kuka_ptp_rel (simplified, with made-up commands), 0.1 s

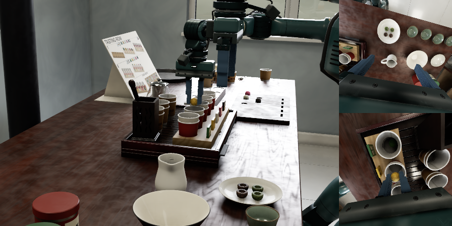R joints 92 3 -92 65 -87 90 -29, 519 30 151, 0 0 -100, 100 1 0, 21. L joints -18 114 31 106 115 -95 27, 381 387 301, 0 0 -100, 0 100 0, 110. Torso joints 336. Base. Camera 264 1299 476, 24 -93 -27, -97 -26 2

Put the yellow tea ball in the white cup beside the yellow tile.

R: PTP_REL {A1 -0.88, A2 0.19, A3 -0.54, A4 0.25, A5 -0.57, A6 -0.92, A7 0.08}
R: GRIP(17.3)
